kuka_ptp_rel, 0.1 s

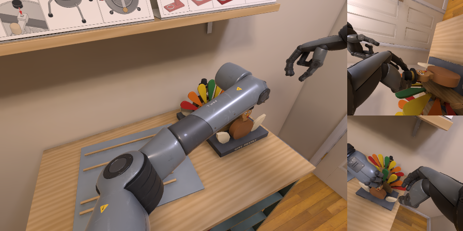R joints 66 112 -60 104 121 -54 8, 548 -435 319, -1 27 -96, 100 9 1, 25, tips 16 26 124, 25 68 124, 6 68 124, -13 41 66. L joints 77 4 -59 71 64 -45 -43, 593 -307 219, 57 -26 -78, 33 94 -8, 12, tips 17 -27 123, 25 -66 125, 6 -45 64, -14 -43 57. Torso joints 713. Camera 195 109 592, 73 -22 -64, -33 -94 -5

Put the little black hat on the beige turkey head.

R: GRIP(25.6)
L: PTP_REL {A1 -0.28, A2 0.03, A3 -0.18, A4 0.24, A5 -0.31, A6 0.13, A7 0.20}
L: GRIP(0.0)
